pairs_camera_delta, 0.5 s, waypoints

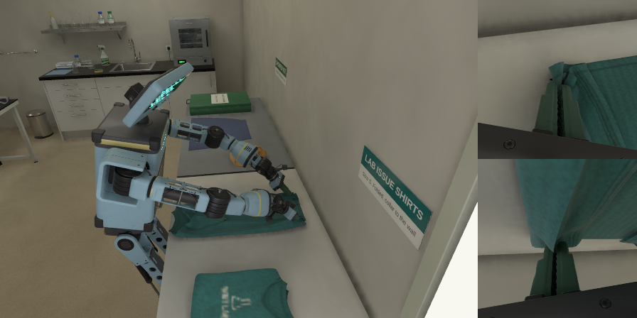R 282 284 1485, 63 46 62, -49 -39 78, 2. L 274 187 1656, 68 71 18, -31 50 -81, 3. Base. Camera 1042, -3 -87 -50

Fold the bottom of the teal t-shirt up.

R: position x=-25 y=-28 z=-23 rotation rx=-6.8 ry=-7.2 rz=-2.5 grip=-2 | L: position x=-26 y=-33 z=-19 rotation rx=+6.4 ry=+5.3 rz=+6.0 grip=-1 | base forward=+0 left=+0 turn_left=+0.0
